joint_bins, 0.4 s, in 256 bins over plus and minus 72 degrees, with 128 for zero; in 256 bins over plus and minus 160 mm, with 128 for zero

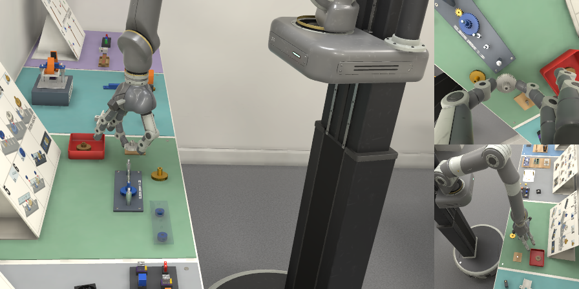R joints 19 56 -5 116 24 8 2, 464 -185 847, 2 -3 -100, 62 -79 3, 34, tips 0 -31 176, 30 98 175, 0 27 178, -30 107 171. Torso joints 935. Camera 749 1143 1502, -33 -84 -43, -94 33 10

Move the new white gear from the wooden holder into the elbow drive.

114 129 133 129 109 125 110 32 128 128 128 128 128 128 128 128 128 128 128 128 128
